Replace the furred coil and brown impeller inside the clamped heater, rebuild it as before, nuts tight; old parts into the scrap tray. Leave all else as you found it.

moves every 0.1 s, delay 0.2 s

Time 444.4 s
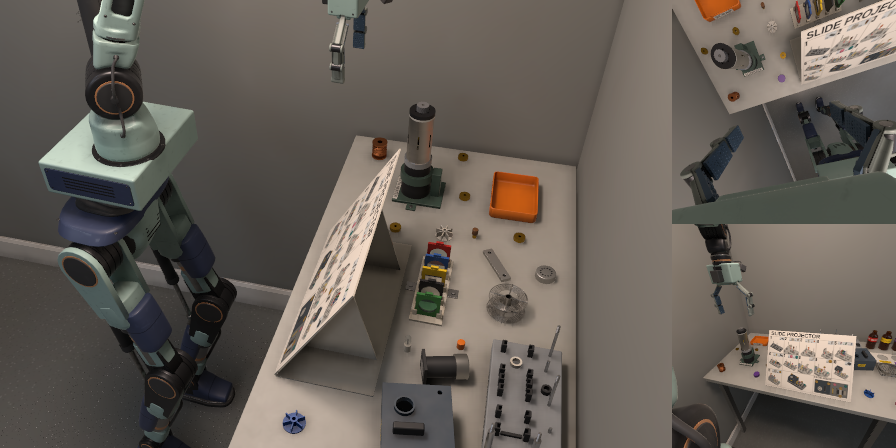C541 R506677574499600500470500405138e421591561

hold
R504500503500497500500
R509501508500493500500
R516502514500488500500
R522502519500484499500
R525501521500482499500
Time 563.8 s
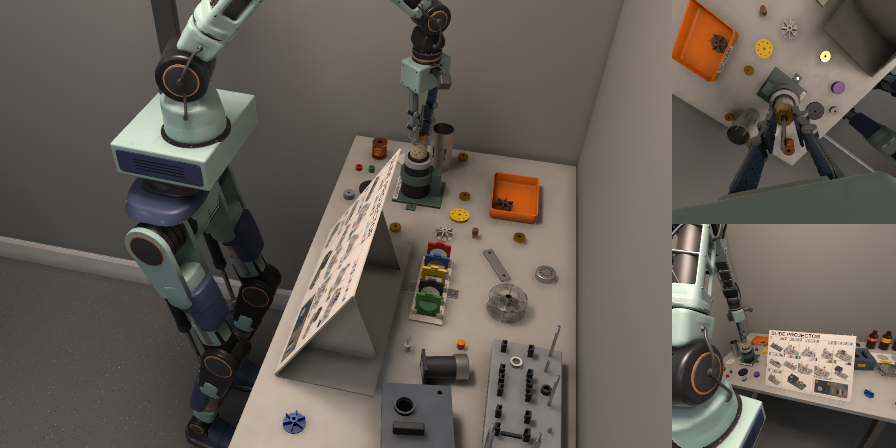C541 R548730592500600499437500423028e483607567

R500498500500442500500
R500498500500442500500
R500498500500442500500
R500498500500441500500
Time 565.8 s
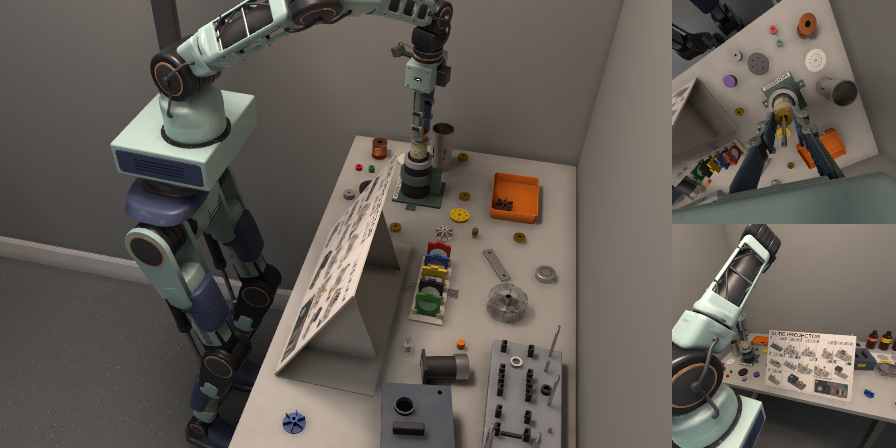C541 R549729592500600500548500588028e490623537

R500480500500514500500
R500470500500525500500
R499462500500533501500
R499459501500537501500
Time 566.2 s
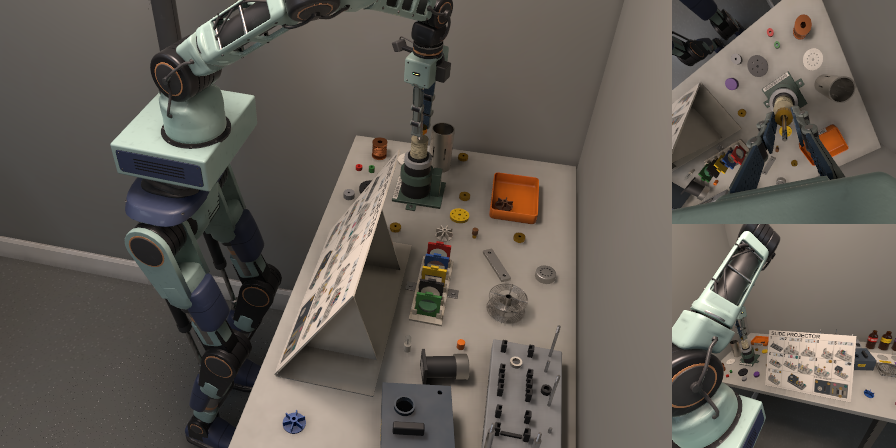C541 R549724592500600500556500583028e488621538

R498460503500538501500e483479513
R495464507500538500500e483480514
R486478517500539500500
R476492528500543501500
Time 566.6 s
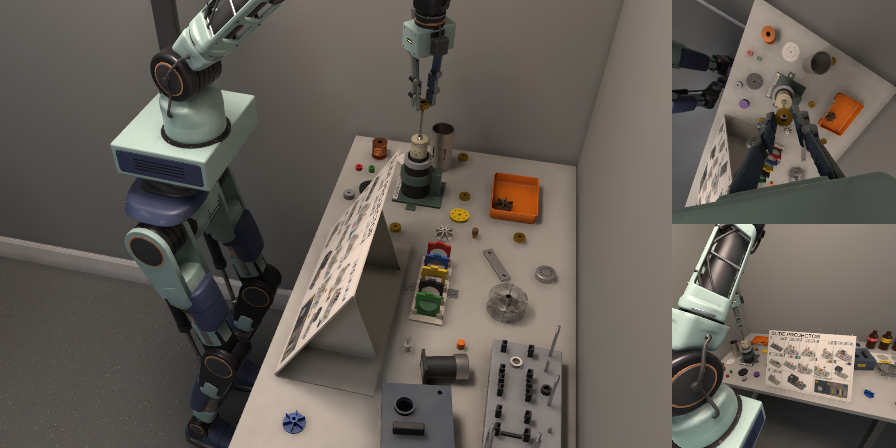C541 R548707592500600500591500541028e480610543

R472505533500547501500
R473513532501550501500
R477524526501552501500
R482533520501553501500
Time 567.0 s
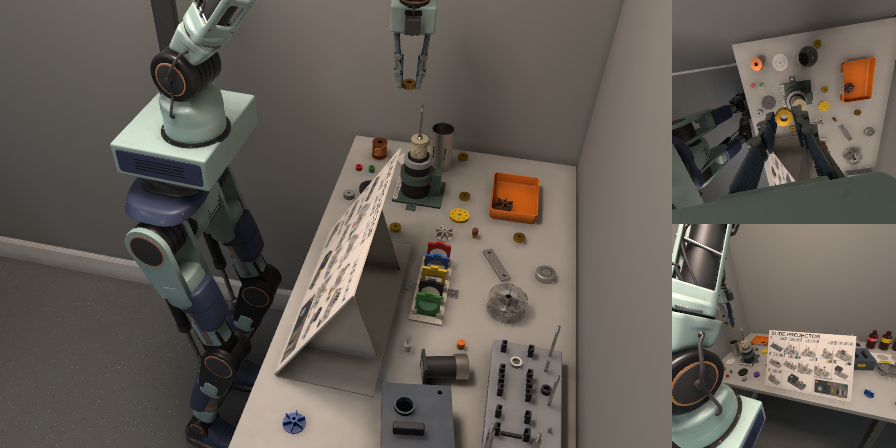C541 R538703604500600499595500469028e472601557

R490541513501551500500e510505517
R495547506500549500500
R498552502500549500500
R499551501501546500500
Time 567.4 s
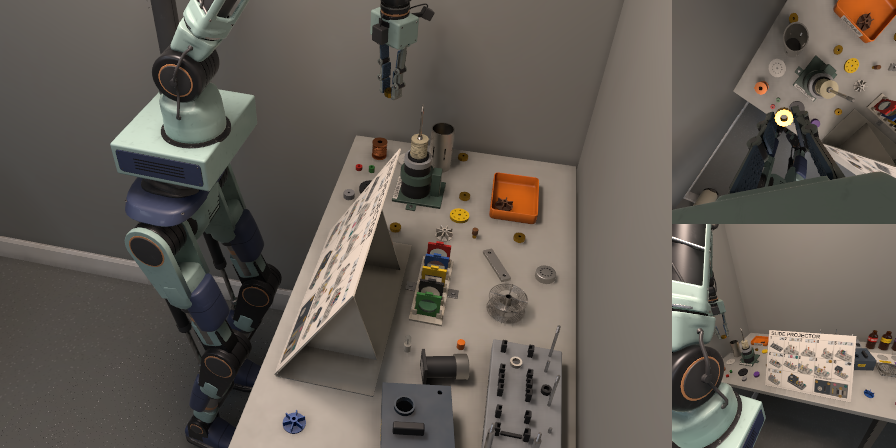C541 R531716612500600500554500416028e474601564

R499551500501539500500
R500551499500529500500
R500552499500516500500
R500550500
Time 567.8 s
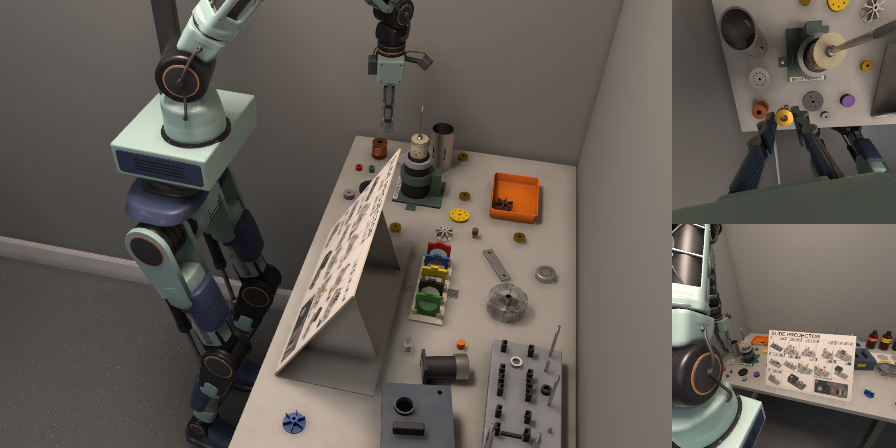C541 R531739612500600500489500401028e483608572

R500547500500500499500e523527512
R499543500e521527512
R500532500e514520509
R500518500
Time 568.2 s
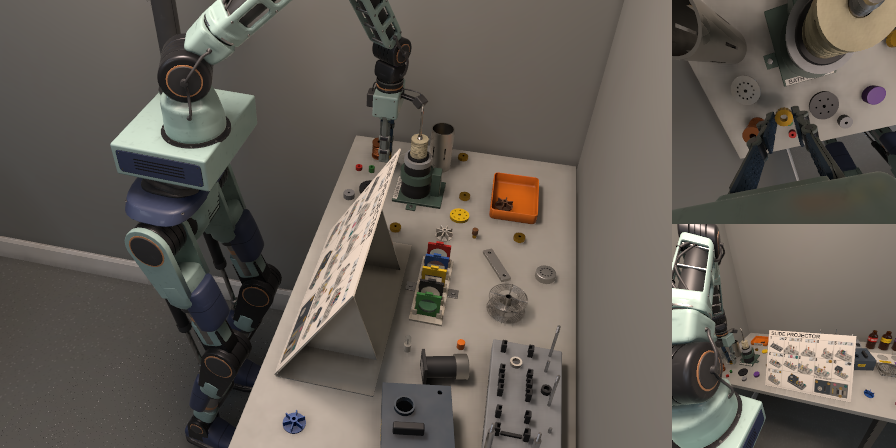C541 R531761612499600500475500403028e494620579

R500509500
R500505500
hold
hold
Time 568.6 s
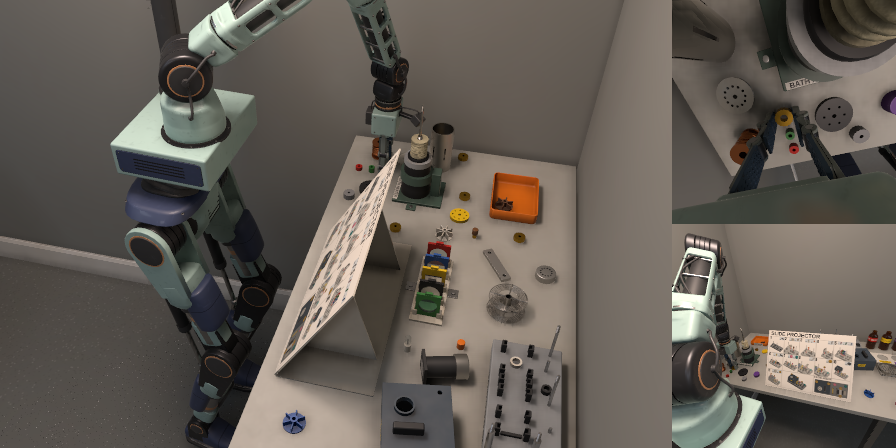C541 R531771612500600500475500403028e498626582

R500502500500500500514
hold
R500501500
hold
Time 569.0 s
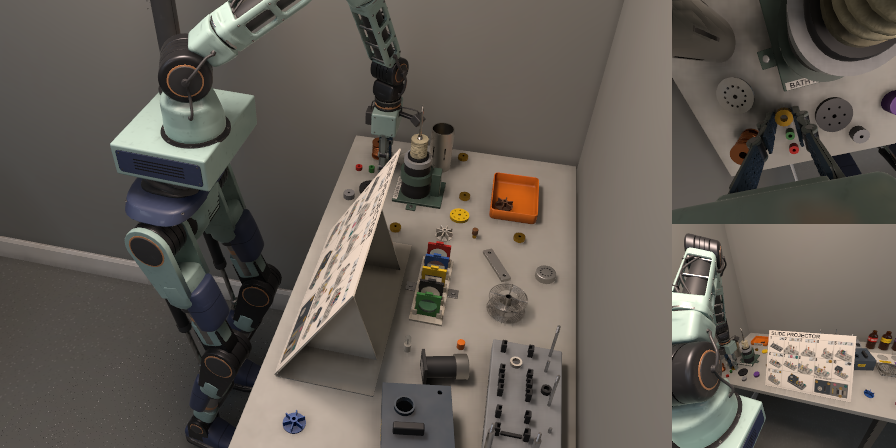C541 R531771612500600500475500403031e498626582

R500501500
hold
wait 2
R500494500
R500484500
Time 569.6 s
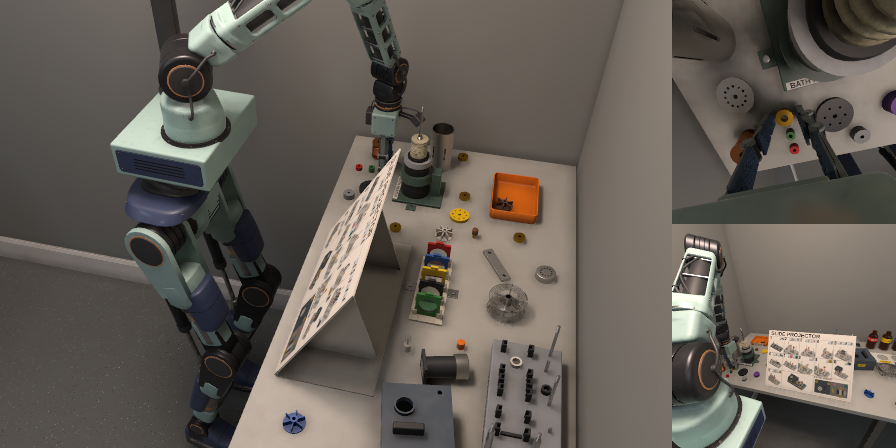C541 R531771612500600500475500403042e498626582

R500469500
R500457500500500500512
R500449499
R500447500500499500500
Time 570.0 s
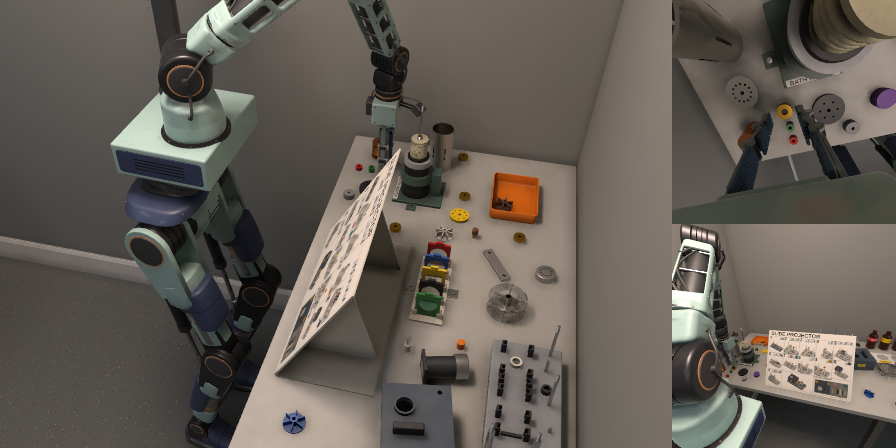C541 R531762612500600500475500403043e495621580

R500448500500497501500
R500447500500494501500
R500447500500493501500
R501446500500493500500e475482488
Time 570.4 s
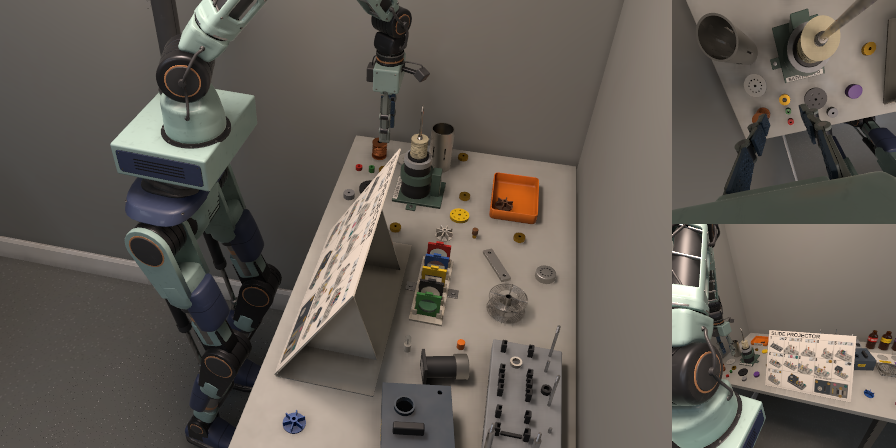C541 R531736612501600500480500402055e480606573

R505449496500492501500
R510451489500491501500
R518460479500491501500
R525471471500491500500
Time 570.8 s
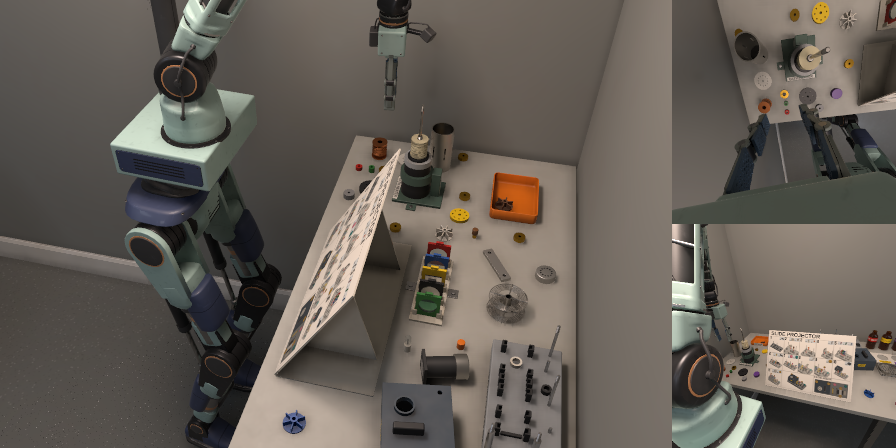C541 R532716611500600500490500401055e472600569

R531484465500492500500
R531498464499492500500
R523515473499493500500
R514529485500494500500
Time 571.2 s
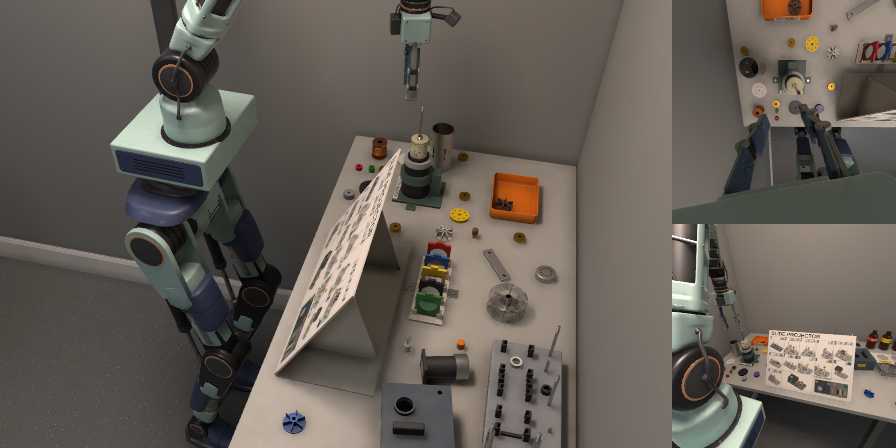C541 R544705596500600500504500400055e472600562

R506541495500494500500
R501547499499493500500
R499543500499494499500
R499534500500496499500
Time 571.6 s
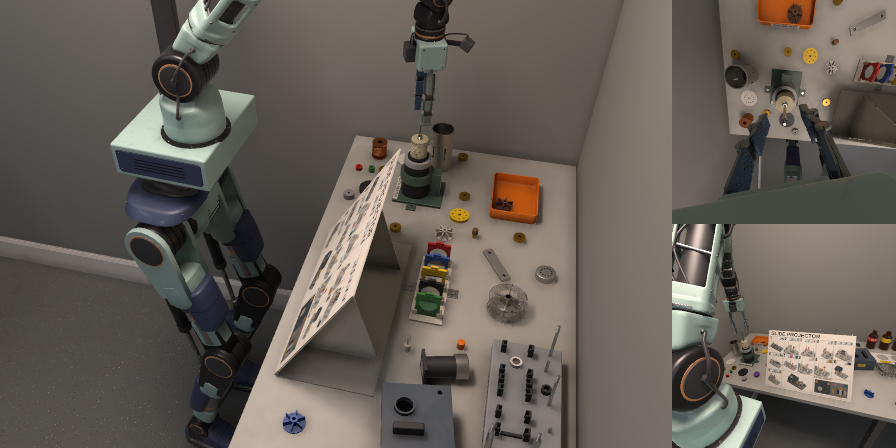C541 R548719592499600500513500401055e479605560

R499524500
R500518500
R501513500
R500511500e505505497
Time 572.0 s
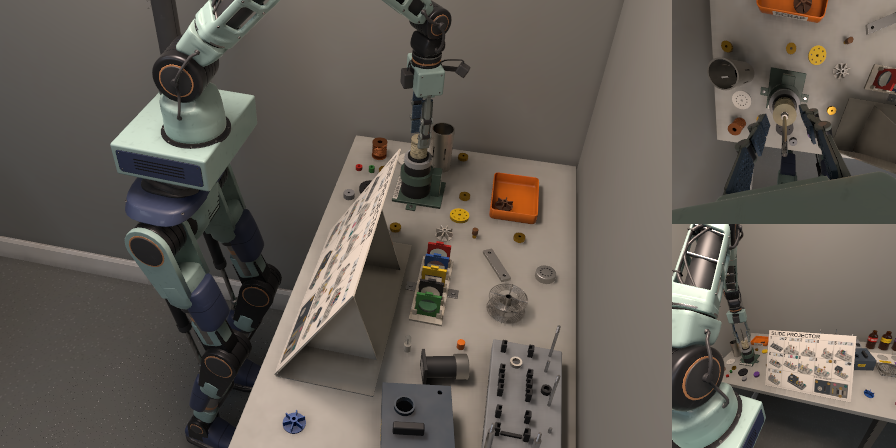C541 R548733592500600500518500402055e485611560

hold
R500502500
hold
R500500500500500500460
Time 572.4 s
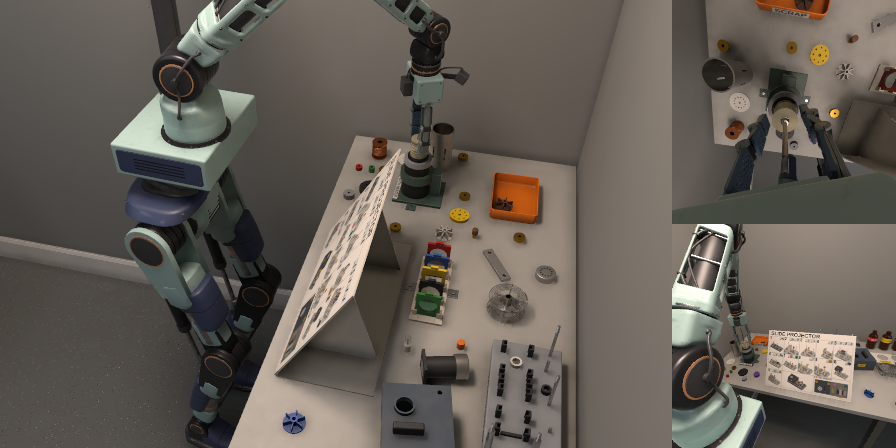C541 R548737592500600500518500402055e488613559

R500500500500500500460
R499500500500500500460
R500500500500500500460
R499500501500499500490
R499500501500499500490
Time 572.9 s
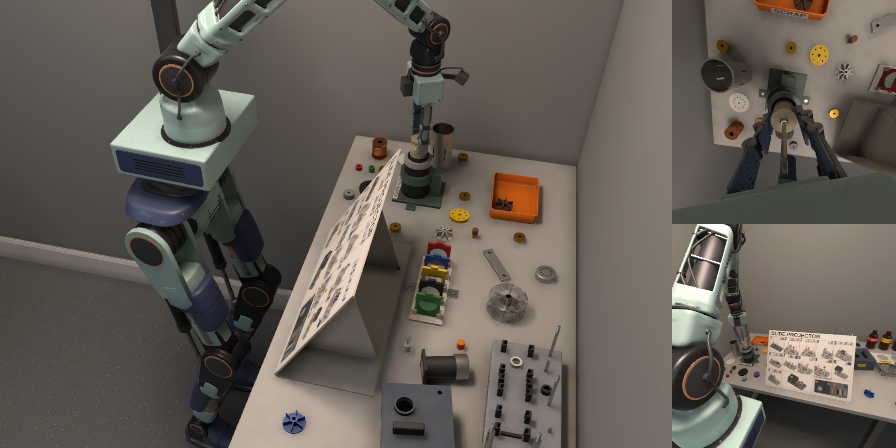C541 R548737592500600500518500402039e488613559

R499500501500500500490
hold
hold
hold
hold
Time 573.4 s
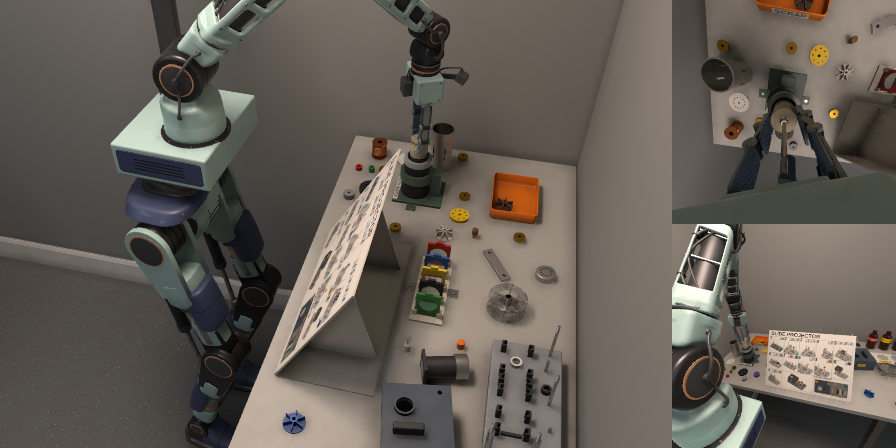C541 R548737592500600500518500402039e488613559

R500494501
R500485501
R500472501
R500461501
R500455501
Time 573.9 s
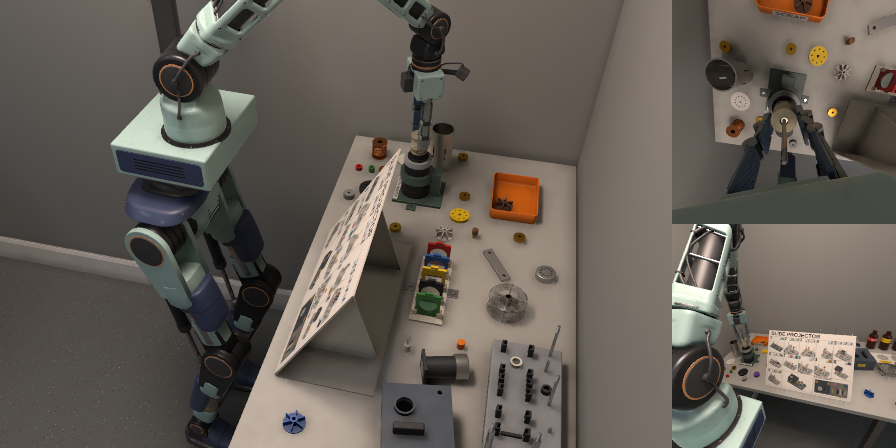C541 R548732592500600500518500402039e486611559

R500455501
R500455500
R501456499
R504460499
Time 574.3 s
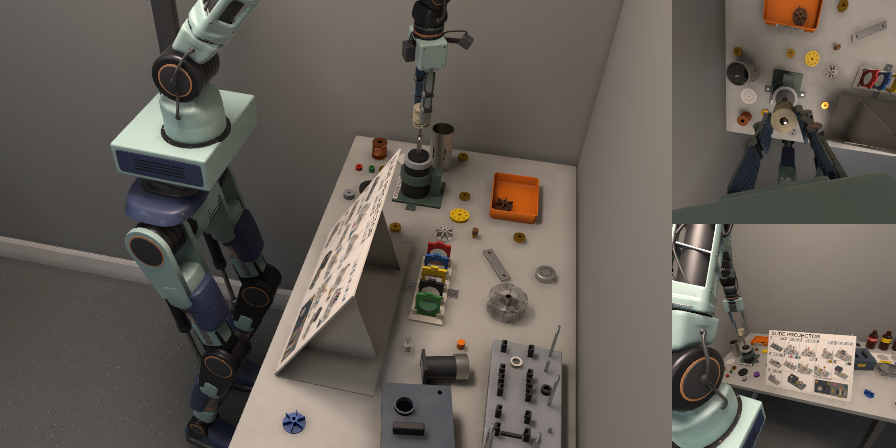C541 R548713592500600500518500402039e478604559

R510465499500501500500
R524480497500501499500
R538494496501502497500
R549504496501503497500e532525497
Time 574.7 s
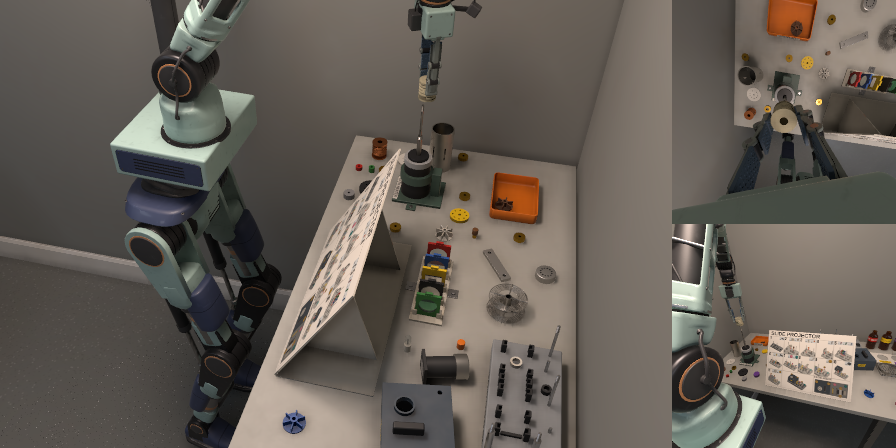C541 R551697592501600500518500402039e473601560

R553506496500503496500
R553506495500503495500
R553507496500503495500
R553511496501503495500
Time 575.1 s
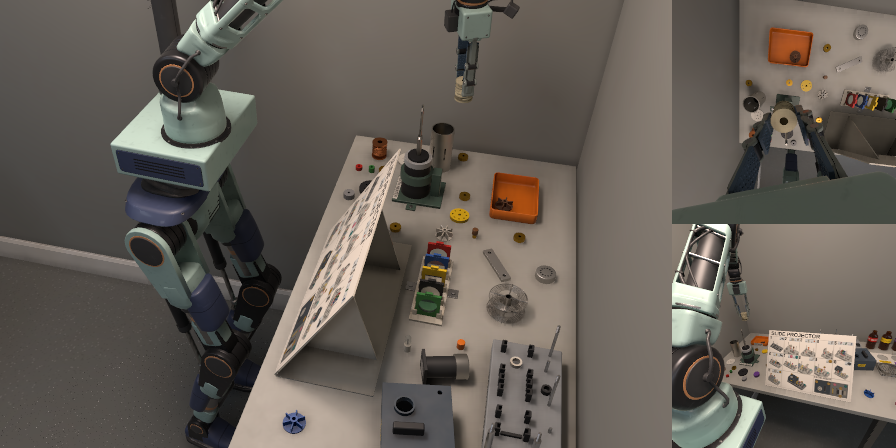C541 R575698590505600501513500401039e490615561

R551518495500503495500
R546527496500503494500
R540535497500503493500
R530543498500504494500
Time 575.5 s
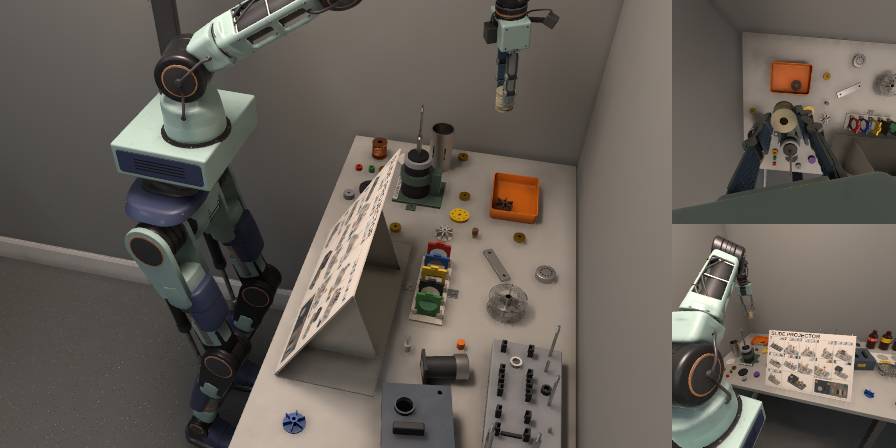C541 R595704588510599501509500400039e501629565

R520548498500504494500
R511552500500503494500
R504552500500503495500
R501550500501502496500e504510492
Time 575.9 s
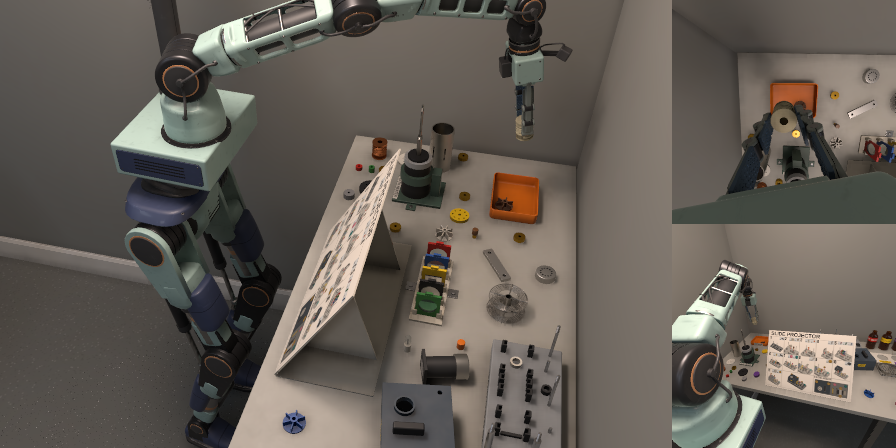C541 R607726587519598500503500400039e509644568

R500545500501502497500e504512493
R499533500500502498500
R500518501500501498500
R499508501
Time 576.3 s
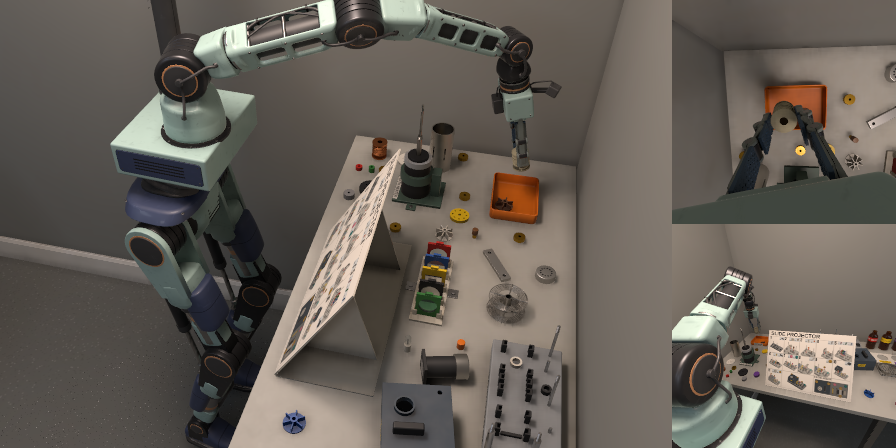C541 R607745587523597500500500400039e510648566

R499504499
hold
hold
hold
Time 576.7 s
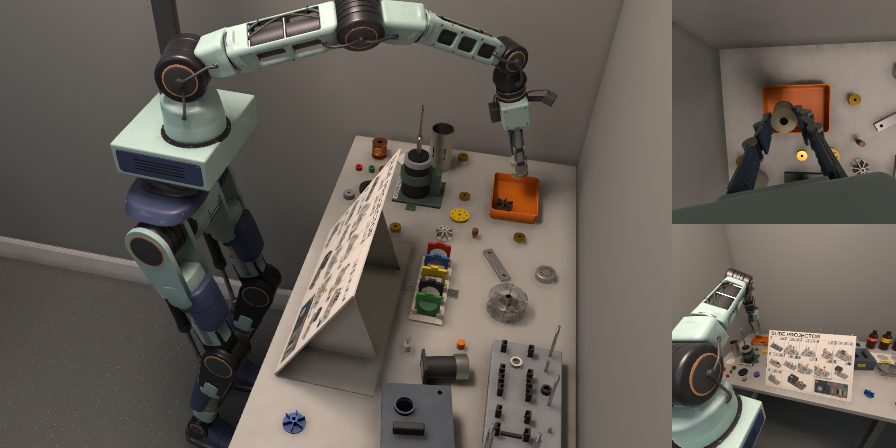C541 R607748587524597500499500400039e511650566

R501504499500499500500
R503511498500499499500
R504519497500498499500
R503525496500498499500
R502527497
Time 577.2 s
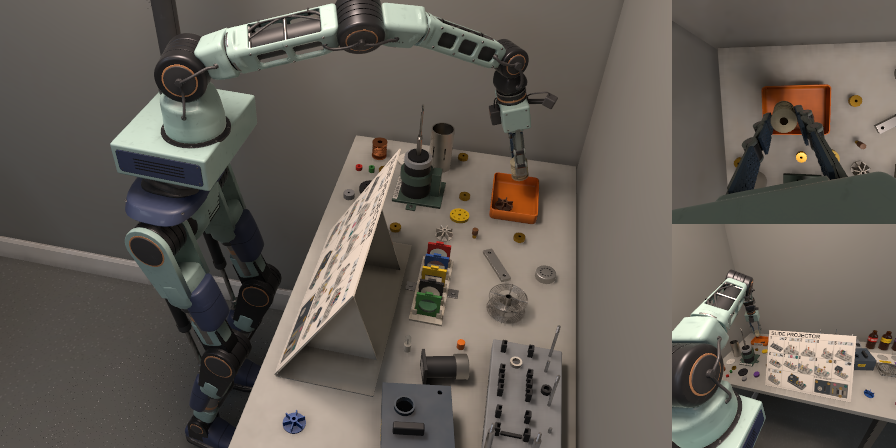C541 R608750587525597500500500400039e511651566

R501525499500500499500
R500517501
R499510500
R500504500
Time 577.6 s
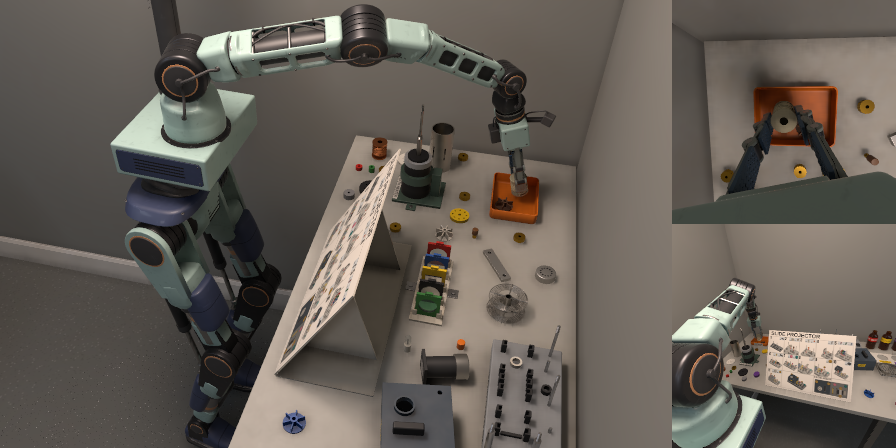C541 R609762586526597501502500400039e513658566

R500504500
hold
hold
hold
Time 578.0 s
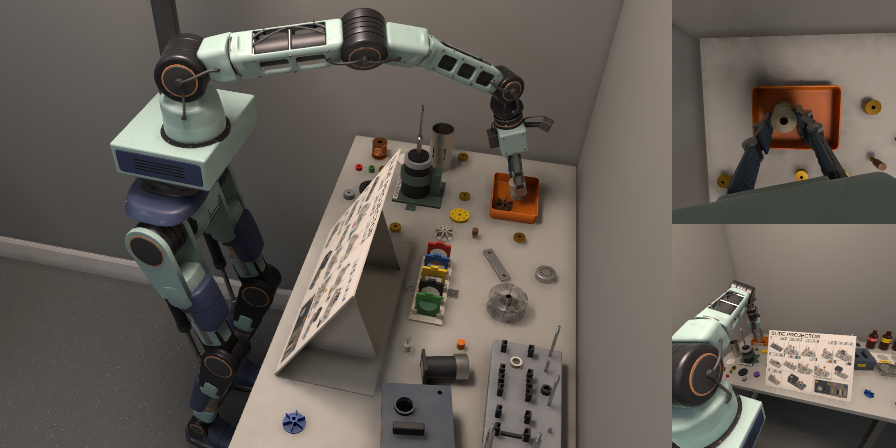C541 R609764586526596501502500400039e513660566

R499503499500500500510
R499502499500500500509
hold
hold
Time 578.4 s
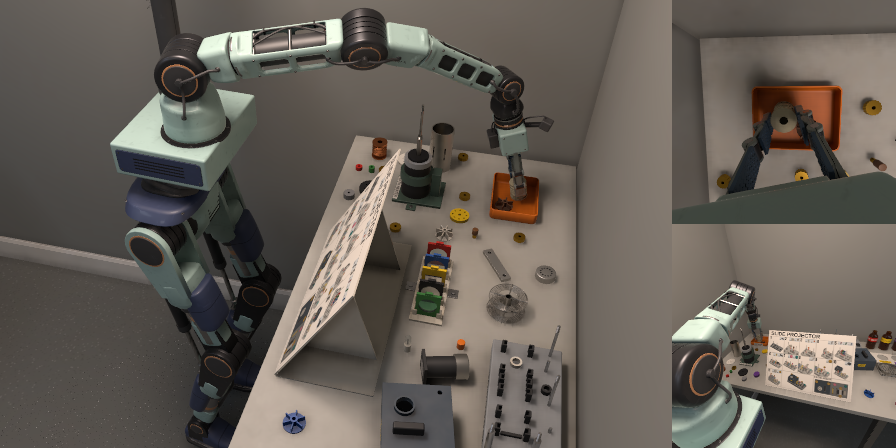C541 R609764586526596501502500400041e513660566

hold
hold
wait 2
R500492500
R500482500
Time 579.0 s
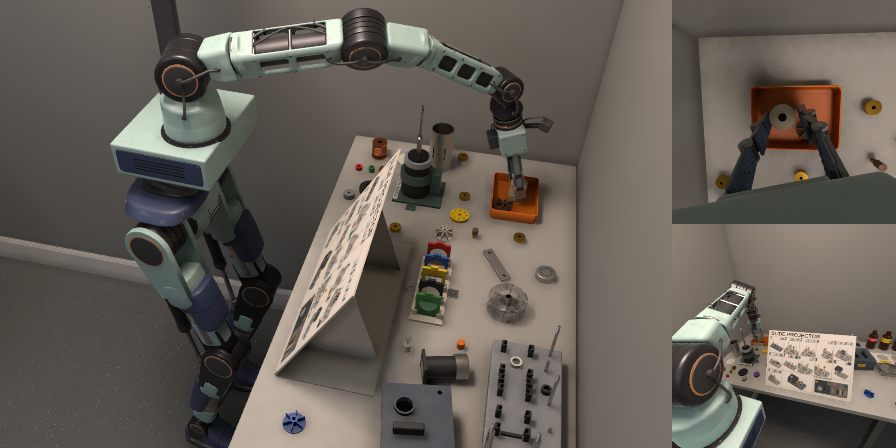C541 R609764586526596501502500400048e513660566

R500467500
R500455500
R500448500500501501500
R500446501500501502500
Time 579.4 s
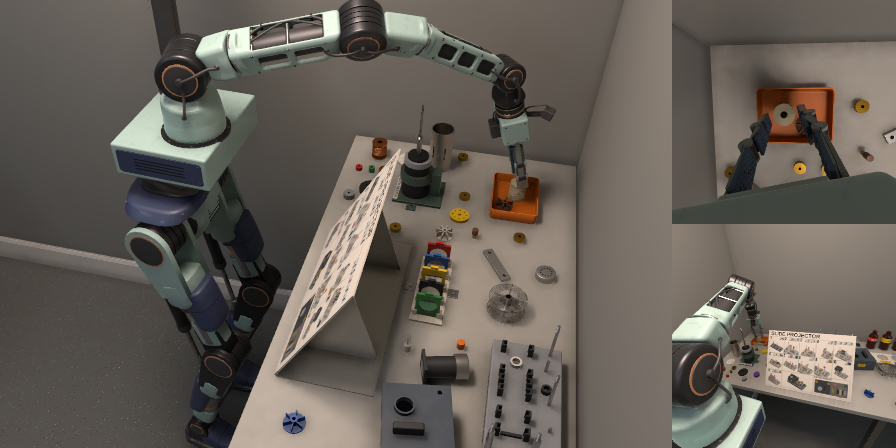C541 R609754586527596501502500400048e512655565

R500445501500502503500
R498447501500503503500e496487503
R494446504500503503500
R487451507500503503506
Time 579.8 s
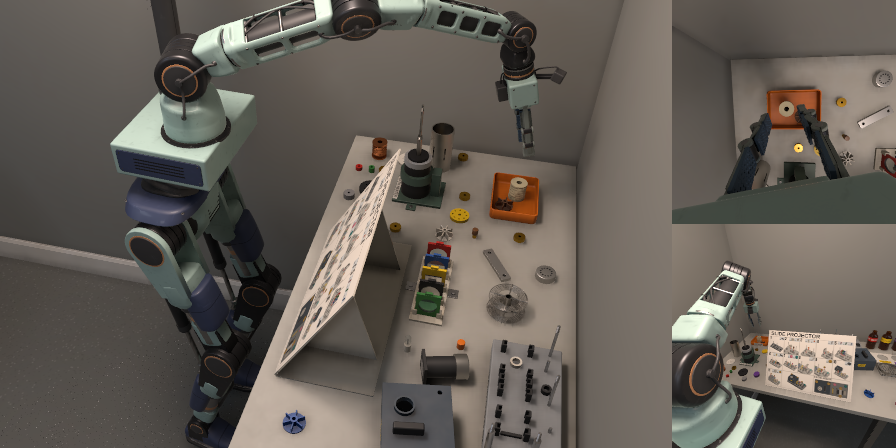C541 R608730586524597500500500400048e509644566

R477456514500503504500
R467466519500503504500
R460477523500503503500
R454486525500503503500
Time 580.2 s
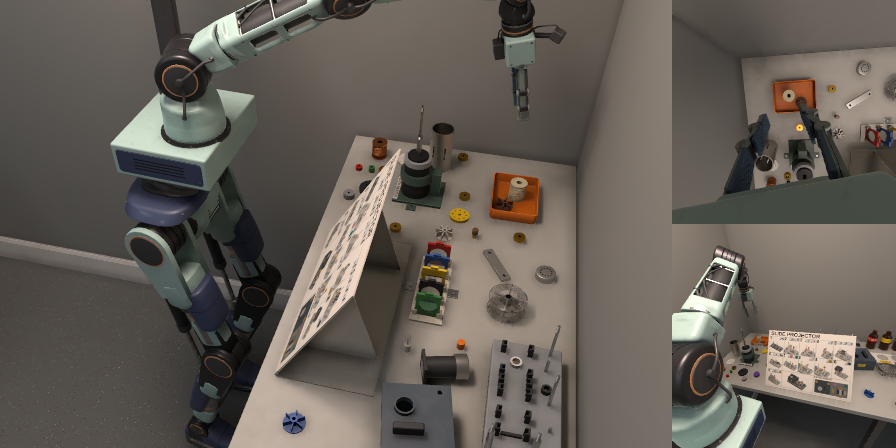C541 R601709590519598499495500400054e504634568

R453494527500503504500
R453499527501503504500e477474503
R453501527501502503500e477476502
R453500527501502503500
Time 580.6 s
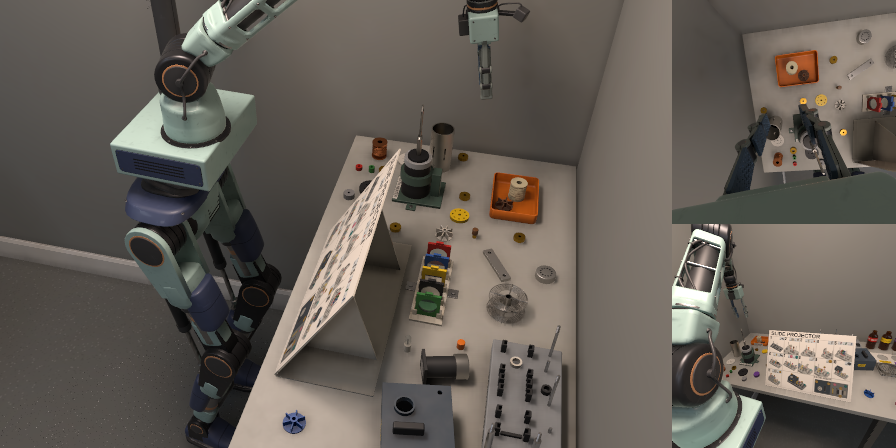C541 R581704601515599498490500400054e493617569

R452500528500502504500
R452500528500503504500
R453500527501503503500
R452501527501502503500
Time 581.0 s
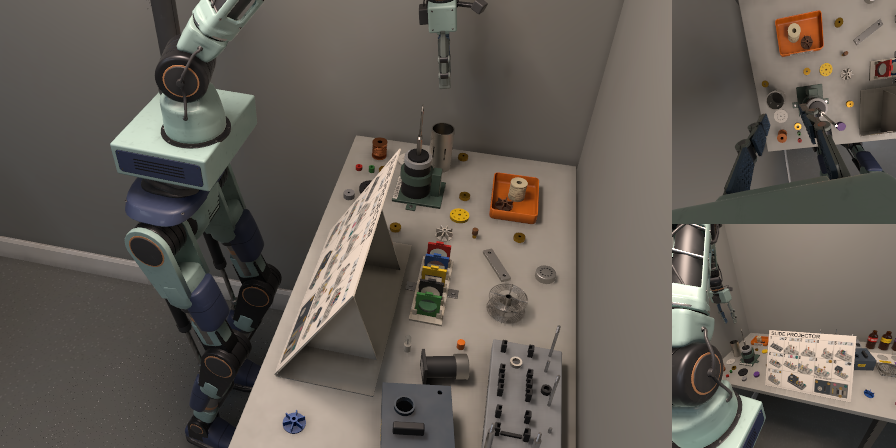C541 R560704613512599498487500401054e482607572

R453506527501502504500
R456513526501503504500
R464526521500503504500
R472539516501503504500e511508507
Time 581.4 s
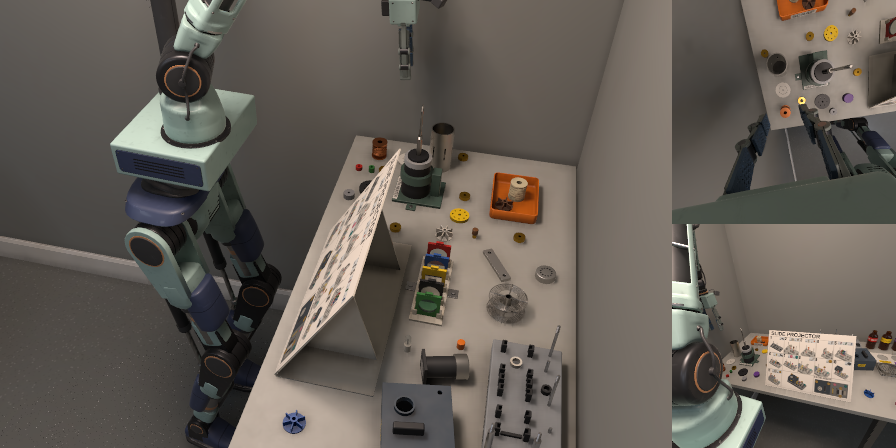C541 R539706625508600499482500402054e472600576

R484549509501503504500e521514506
R493553504501503503500e526519508
R498553502501503502500
R499554500501502502500
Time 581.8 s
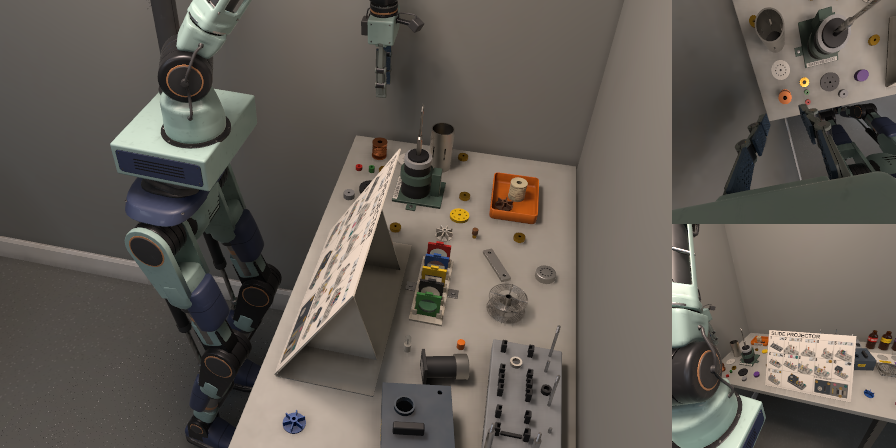C541 R529727631502600499477500403054e479605581

R500551500501501501500
R500545500
R500531500
R500519500500500500500
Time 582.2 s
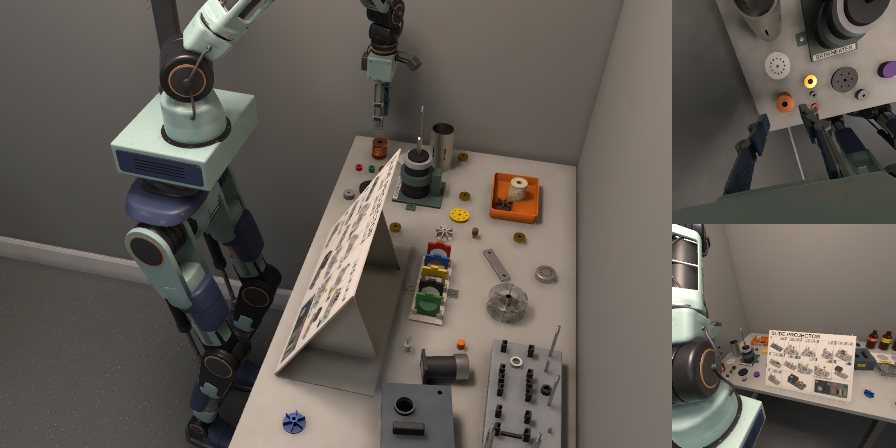C541 R528747631500600500475500403054e487613585

R500509500
R500504500
hold
hold
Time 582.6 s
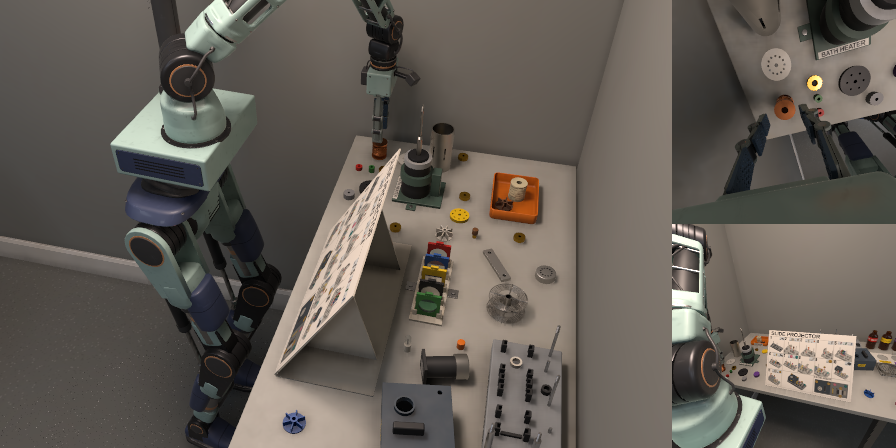C541 R528755631500600500475500403054e492619588

R500507499
R499515499
R499520500
R500520500
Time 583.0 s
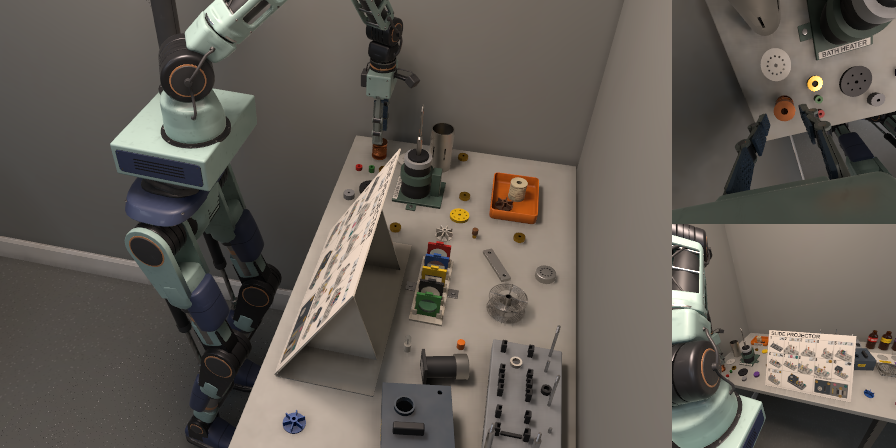C541 R528757631500600500475500403054e492619588

R500516500
R500510499
R500505500
hold
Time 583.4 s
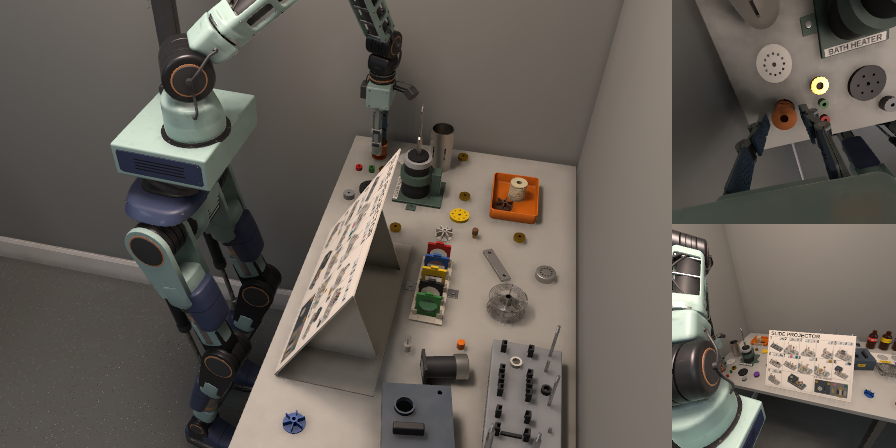C541 R528765631500600500475500403054e495625591

hold
R500500500500500500460
R500500500500500500460
R500500500500500500460
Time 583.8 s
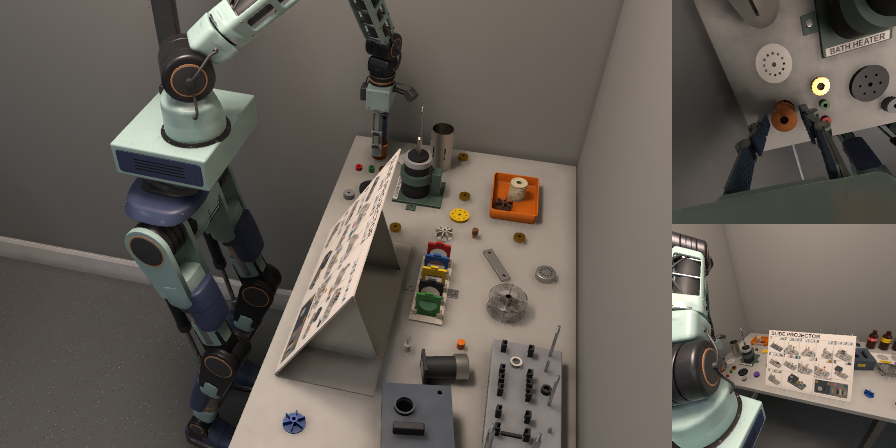C541 R528766631500600500475500403054e496625591

R500500500500500500460
hold
hold
hold
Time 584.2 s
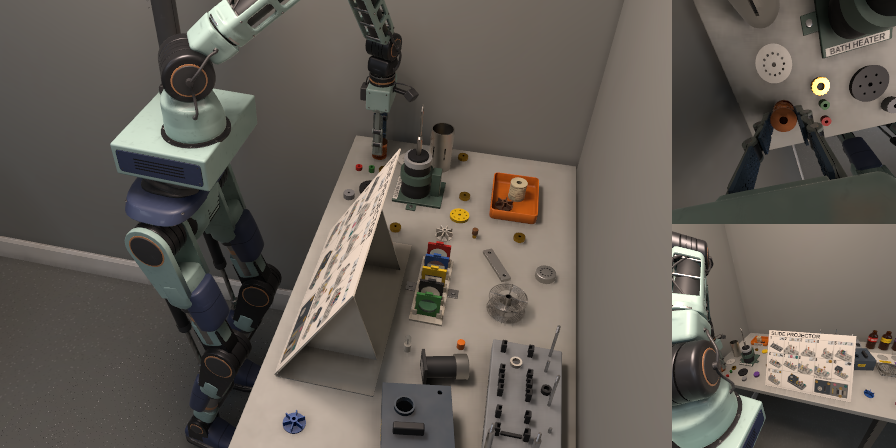C541 R528766631500600500475500403039e496625591

hold
R500493500
R500483500e495490491
R500469500
R500456499
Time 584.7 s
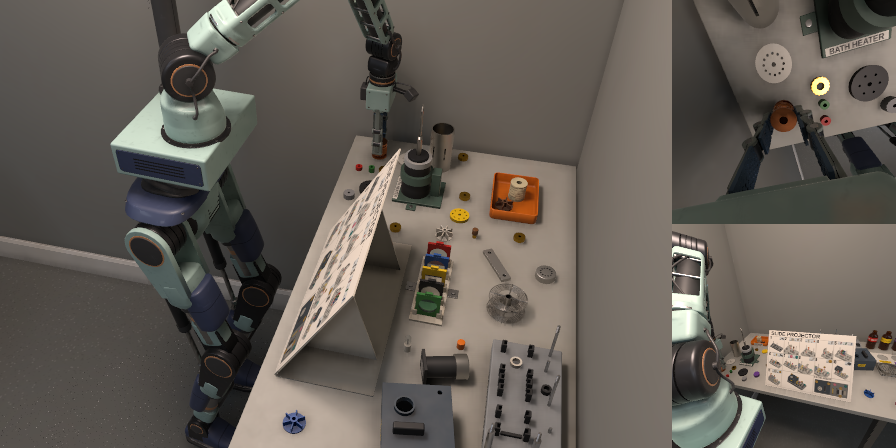C541 R528765631500600500475500403038e495624591

R500448500500499500500
R500445500500498500500
R500445500500496501500
R501445500500494501500
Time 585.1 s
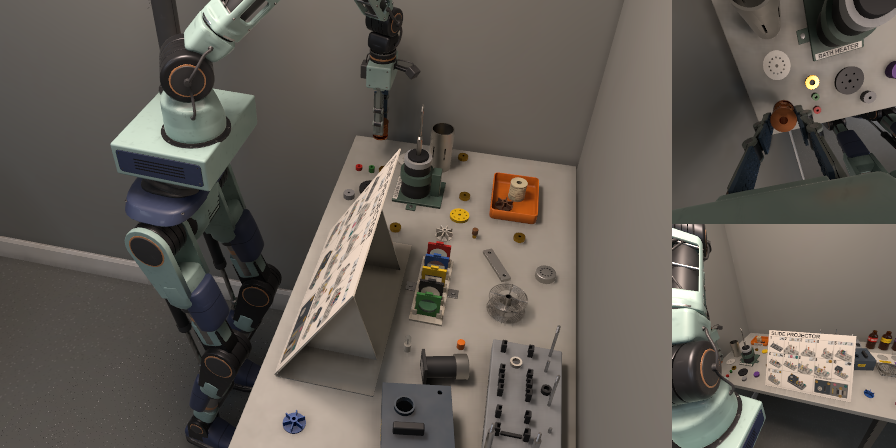C541 R528744631501600500476500403038e485611583

R501444500500493500500
R501445499500493500500
R503447495499492500500e481486487
R507449488499491500500
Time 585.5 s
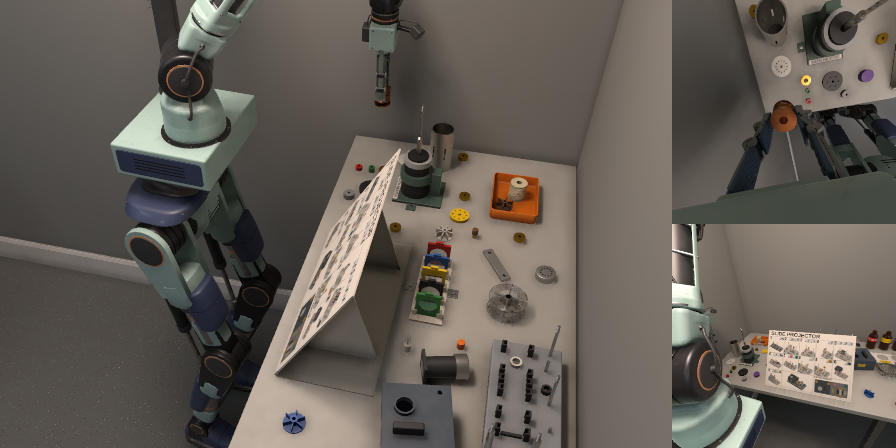C541 R528722631500600500483501401038e477604579

R513459475500491501500
R519469463500491501500
R524483455500491500500
R525494452500492500500
